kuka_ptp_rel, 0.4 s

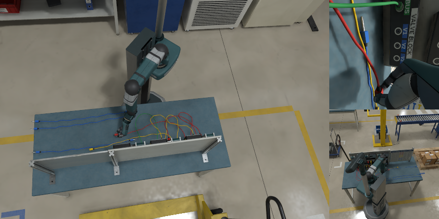R joints 87 78 106 -61 -61, 62 -535 944, -50 -54 -68, 73 -68 0, 1, tips 16 35 124, 16 58 125, 7 45 63. Torso joints 936. Base. Camera 479 -889 2802, -11 37 -92, 84 54 11

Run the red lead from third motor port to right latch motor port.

PTP_REL {A1 -2.15, A2 -10.06, A3 9.03, A4 6.32, A5 -20.07}
GRIP(0.0)
SET_thumb({thumb_x 0.6, thumb_y 6.8, thumb_z -4.3})
SET_index({index_x 1.1, index_y -5.9, index_z -4.1})
